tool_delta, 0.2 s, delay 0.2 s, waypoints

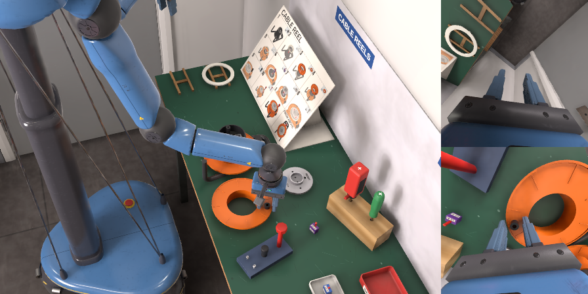R 141 1442 985, 0 100 0, -98 0 21, 34. L -187 1281 1722, 9 99 11, -77 0 64, 40. Base. Camera 1496, 0 77 64, 100 0 0

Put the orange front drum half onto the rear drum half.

R500500500499499501466 L499500500 B500500500
